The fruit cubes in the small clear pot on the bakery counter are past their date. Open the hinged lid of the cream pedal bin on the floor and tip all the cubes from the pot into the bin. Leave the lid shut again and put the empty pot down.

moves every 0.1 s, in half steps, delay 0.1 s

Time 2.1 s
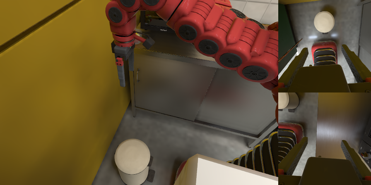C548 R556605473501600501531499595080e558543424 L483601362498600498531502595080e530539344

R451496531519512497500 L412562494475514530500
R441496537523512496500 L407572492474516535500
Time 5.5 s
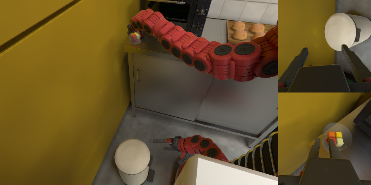C548 R482624491475564573590489541020e531584404 L522716348434568532567572485080e564650280

R501498497
hold
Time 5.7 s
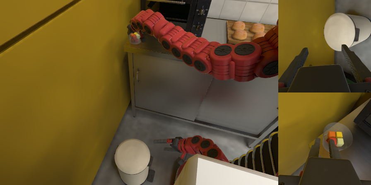C548 R482625491475564573590489541020e532585404 L523716347434568532567572485080e564650280

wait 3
R503494496 L504496498
hold
hold
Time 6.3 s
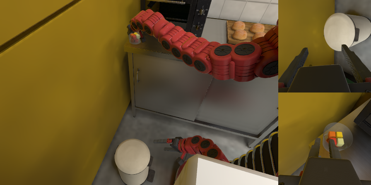C548 R482624491475564573590489541020e532585404 L523716347434568532567572485080e564650280

hold
R504498503500492500500e510500506
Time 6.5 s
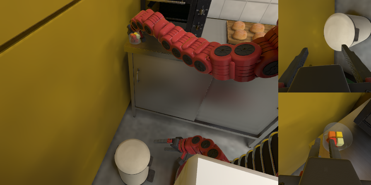C548 R482624491475564573590489541020e532585404 L523716347434568532567572485080e564650279

R506500506500482500500e524504514
R508500511500472500500
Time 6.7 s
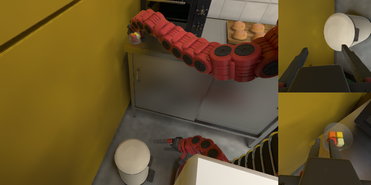C548 R482624491473564572589489543020e532585404 L523716347434568532567572485080e564650279

R506502515501466502500
R500514521501466502500
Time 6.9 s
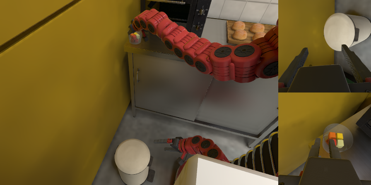C548 R482625492467564569586489551020e535586406 L523716347434568532567572485080e564650279

R494528526501468502500
R488538527500474500500
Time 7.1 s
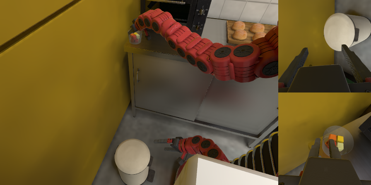C548 R482626494460564566580489559020e539588409 L523716347434568532567572485080e564650280

R482540526501482502500
R485534522500488500500
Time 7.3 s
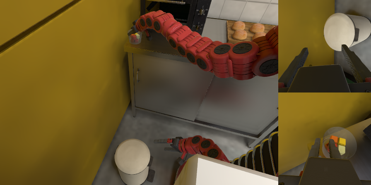C548 R481629497456564563576489564020e541589413 L523716347434568532567572485080e564650279

R488526516501492502500
R494514510500494500500
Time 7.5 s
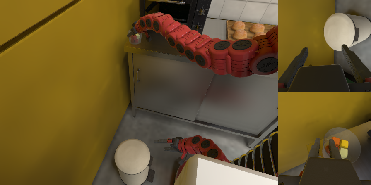C548 R479633499454564561574489567020e540589415 L523716347434568532567572485080e564650279

L501498497
R501500502
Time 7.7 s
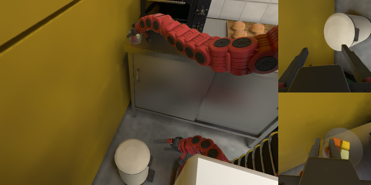C548 R478634500453564561572489568020e540588417 L523716347434568532567572485080e564650279

R504498500
hold
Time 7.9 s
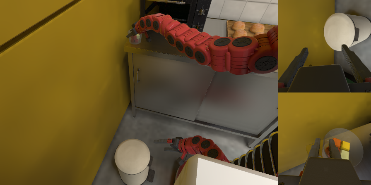C548 R478634500453564561572489568020e540588417 L523716347434568532567572485080e564650279

R504496498501500502480
hold
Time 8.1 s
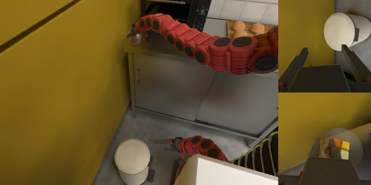C548 R478634500453564561572489568020e540588418 L523716347434568532567572485080e564650279

hold
R501498497500500500500
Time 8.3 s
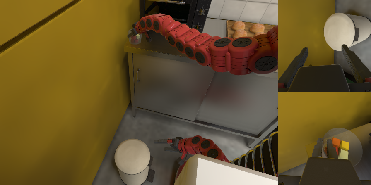C548 R479634500452563561572489568007e540589418 L523716347434568532567572485080e564650279

R501496497
R501484497500498500500
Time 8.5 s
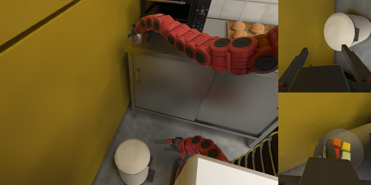C548 R479634500452564561572489568006e540589418 L523716347434568532567572485080e564650279

R503472496
R503456496500496500500
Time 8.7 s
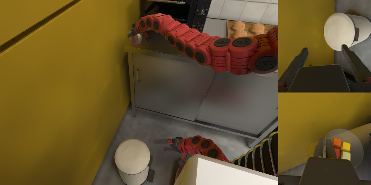C548 R479633500452564560572489569006e541589418 L523716347434568532567572485080e564650279

R503448494502494499500
R502446495502494499500
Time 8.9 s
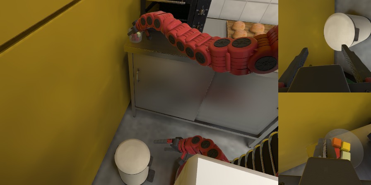C548 R479630500451564560571489569006e541588418 L523716347434568532567572485080e564650279

R503450496500494500500
R500464496
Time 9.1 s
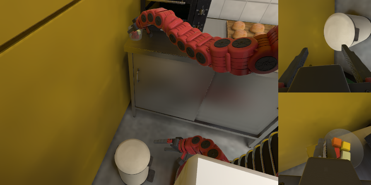C548 R479626500451564559570489570006e542587418 L523716347434568532567572485080e564650279

R501478497
hold
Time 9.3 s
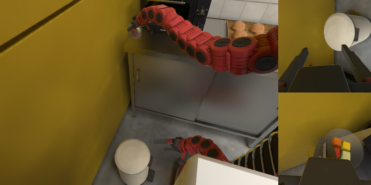C548 R479623500450564558569489571006e542585419 L523716347434568532567572485080e564650279

hold
hold
R497500470503500501500
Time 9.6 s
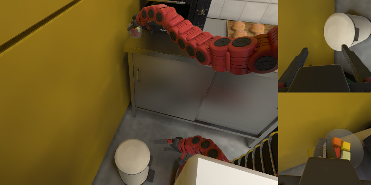C548 R479623500450564558569490571006e542585419 L523716347434568532567572485080e564650279

R491506439503498501500
R482514405503496501500
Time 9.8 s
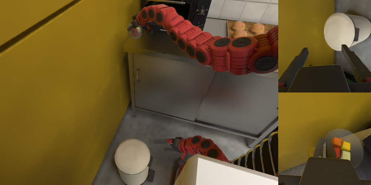C548 R479623499450564558569490571006e543586419 L523716347434568532567572485080e564650279

R479522386502492499500
R476532377502490499500
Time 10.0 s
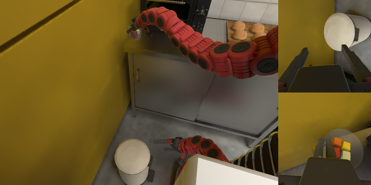C548 R478624492450563559569489571006e545591415 L523716347434568532567572485080e564650279

R479546375501490497500
R485560376500492500500
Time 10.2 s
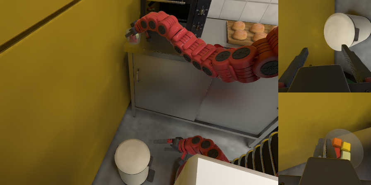C548 R476627482449563558567488573006e548597411 L523716347434568532567572485080e564650279

R492572381497492499500
R499580386
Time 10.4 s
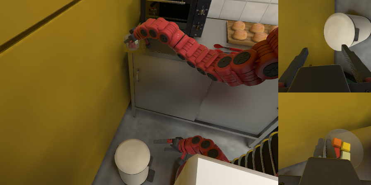C548 R474631472447563557566487574006e551602408 L523716347434568532567572485080e564650279

R501580390498492501500
R505584392498492501500
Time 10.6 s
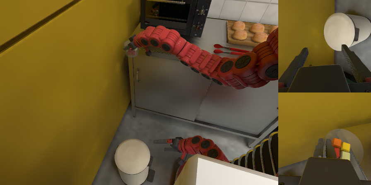C548 R474638463447563556564488575006e554608404 L523716347434568532567572485080e564650279

R508586393500492500500
R510584394500492500500
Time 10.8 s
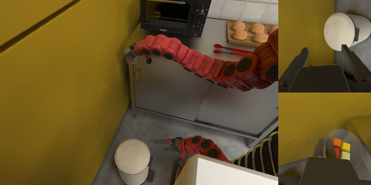C548 R474645454445563555563488577006e558614400 L523716347434568532567572485080e564650279

R510584394500492500500e535556451
R513586395498490501500
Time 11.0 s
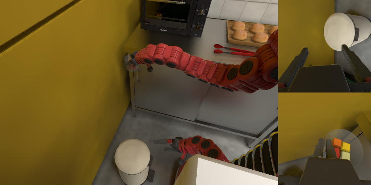C548 R475652445444563554561488578006e561619396 L523716347434568532567572485080e564650279

R514588397497490499500
R518588396497490499500
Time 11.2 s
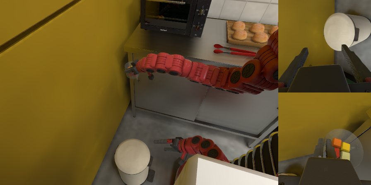C548 R476659437443563552559488580006e564624392 L523716347434568532567572485080e564650279

R517584397500490500500
R520578403500492500500
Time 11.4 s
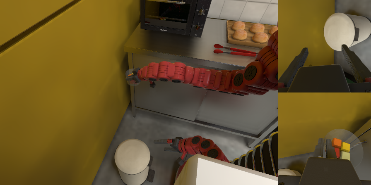C548 R477667428442564550557489581006e567628388 L523716347434568532567572485080e564650279

R523572412500492500500
R521558427499492498500
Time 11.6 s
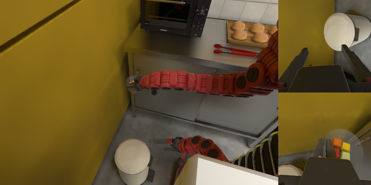C548 R479674420440564549555488583006e570633383 L523716347434568532567572485080e564650279

R521548443
R513528465
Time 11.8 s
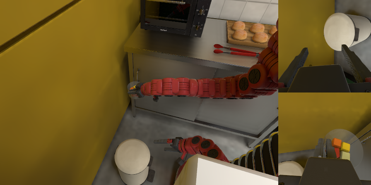C548 R481680413439564547553489584006e572637380 L523716347434568532567572485080e564650279

R506512481500498500500
hold
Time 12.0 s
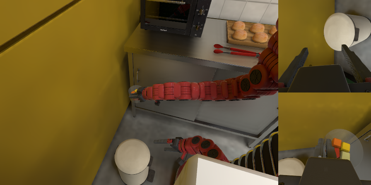C548 R482683409439564547552488584006e574638378 L523716347434568532567572485080e564650279

hold
hold
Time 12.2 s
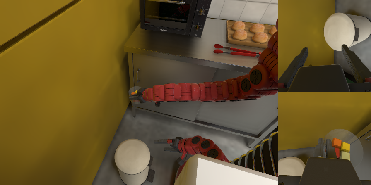C548 R482684409439564546552488585006e574639377 L523716347434568532567572485080e564650279

hold
hold
hold
R500496500
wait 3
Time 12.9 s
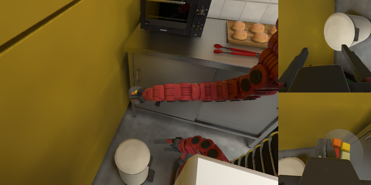C548 R482684409439564546552488585006e574639377 L523716347434568532567572485080e564650279

R502500499 L500500500
R502506499e500506504 L500508500e497508499
R502516499e498516505 L502518499e497518499
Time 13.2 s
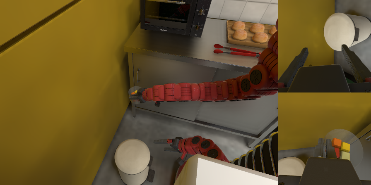C548 R482684409439564546552489585006e574639377 L523716347434568532567572485080e564650279

R502528499e500530504 L502530499e497532499
R502540499e498544501 L502540499e499544498
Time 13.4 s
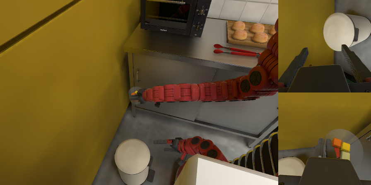C548 R482686409439564546552488585006e574640378 L523718347434568532568572485080e564651280

R501552497e499554498 L500552500e500552500
R502560499e498558496 L502562499e503558501
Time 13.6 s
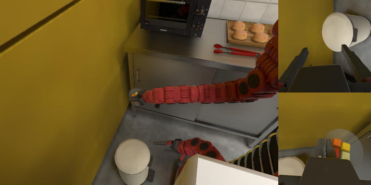C548 R482691409439564546552488585006e574645378 L523723347434568532567572485080e564657279

R501560497e498558496 L502562499e501558502
R502560499e499558498 L502560499e501558502
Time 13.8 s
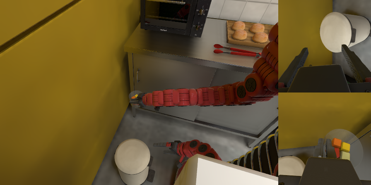C548 R482695409439564546552488585006e574648378 L523727347434568532567572485080e564660280

R502554499e499556498 L503556501e500556500
R502554499e499556498 L503554501e500556500
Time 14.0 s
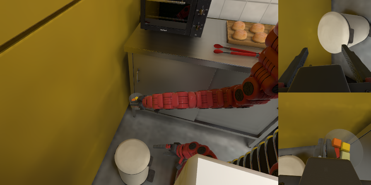C548 R482700409439564546552489585006e574653377 L523733347434568532567572485080e564665280

R502552499e497556499 L502554499e499556498
R502554499e498556501 L502554499e499556498
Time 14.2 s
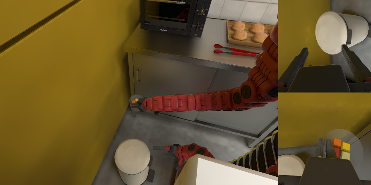C548 R482705409439564546552489585006e574657377 L523737347434568532567572485080e564669280

R502554499e498556501 L500556500e499556498
R502554499e499556498 L500556500e500556500
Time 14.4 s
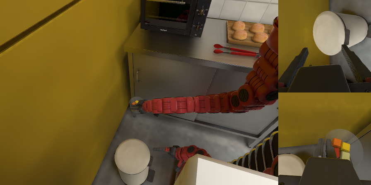C548 R482711409439564546552488585006e574664378 L523743347434568532567572485080e564676280

R502552499e499556498 L500552500e499554498
R500550500e499556498 L502552499e499554498
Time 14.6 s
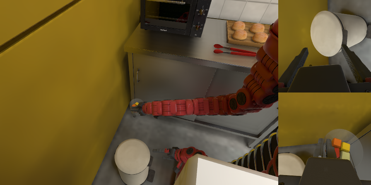C548 R482716409439564546552489585006e574669377 L523748347434568532567572485080e565681280

R500552500e498556501 L502552499e499554498
R500552500e498556501 L502554499e499556498
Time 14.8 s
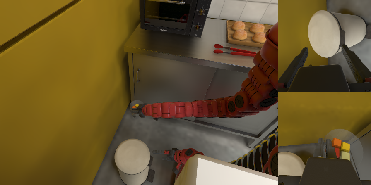C548 R482719409439564546552489585006e574672377 L523751347434568532567572485080e564683280

R502554499e500556500 L502556499e499556498
R502552499e500556500 L500554500e499556498
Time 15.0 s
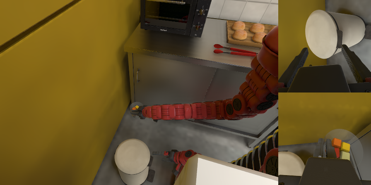C548 R482724409439564546552488585006e574676377 L523756347434568532567572485080e564688280

R502552499e500556500 L500554500e499556498
R502552499e500556500 L500554500e499556498
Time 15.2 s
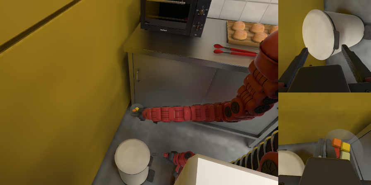C548 R482730409439564546552488585006e574683377 L523762347434568532567572485080e564695280

R502552499e500556500 L502554499e499556498
R502552499e500556500 L502554499e499556498
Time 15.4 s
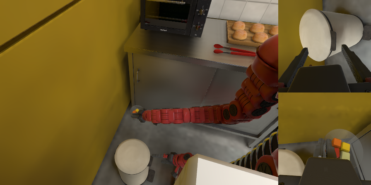C548 R482733409439564546552488585006e574686377 L523766347434568532567572485080e564698280

R500550500e498556501 L502550499e496554497
R500542500e499552503 L500542500e495552496
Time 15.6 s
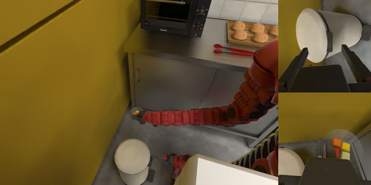C548 R482738409439564546552488585006e574690378 L523770347434568532567572485080e564702280

R500532500e499542503 L500532500e495540496
R501518497 L500520500e496526497
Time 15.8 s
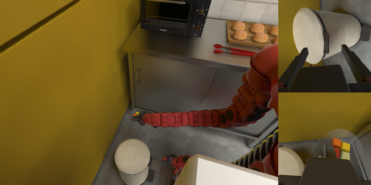C548 R482742409439564546552488585006e574695378 L523774347434568532568572485080e564707280

Le499510498
hold
